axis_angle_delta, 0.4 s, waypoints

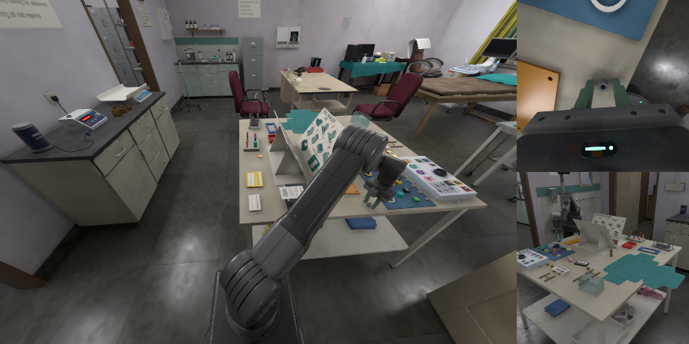R 417 -585 18, 1 0 -100, -93 -37 0, 32. Base. Head -4 40. Camera -84 -9 674, 76 -5 -64, -7 -100 0

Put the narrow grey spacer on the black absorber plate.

position: 0.0 0.0 0.1; rotation: 0.27 0.96 0.09 0.2; gripper: 0.0
base: 0.0 0.0 0.0
head: 0.1 0.0
